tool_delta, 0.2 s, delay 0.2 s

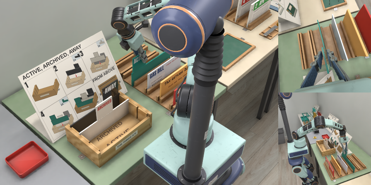R 7 1100 1409, 30 91 30, 72 0 -70, 20. Base. Camera 1237, 0 68 73, 100 0 0

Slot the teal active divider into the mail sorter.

R500500500500500500480 B500500500
